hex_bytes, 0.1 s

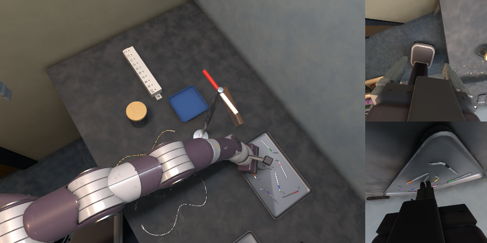R 335 897 157, 69 71 -14, 19 0 98, 3. L -503 634 299, 0 100 0, 100 0 8, 94. Base. Camera 922, 5 94 34, 100 -5 0

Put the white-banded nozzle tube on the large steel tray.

8077FA7FF800800800F6E800800800800800800000800800800
